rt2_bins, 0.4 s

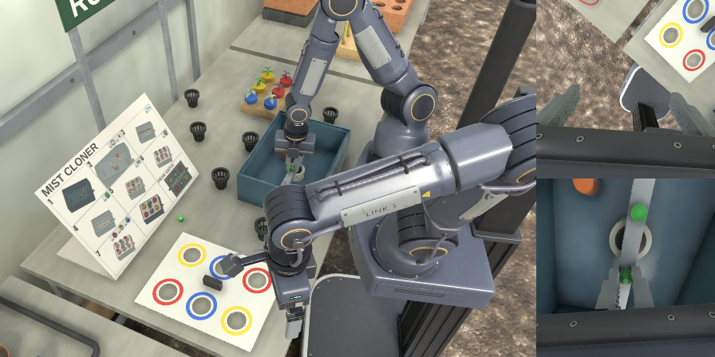R 341 -180 74, 0 0 -100, -100 0 0, 14. L 320 401 324, 0 0 -100, 35 -94 0, 110. Base. Camera 312 792 1025, 7 -69 -72, -99 -13 3

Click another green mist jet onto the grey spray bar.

0 128 128 130 128 128 128 193 128 128 128 128 128 128 0 128 128 128
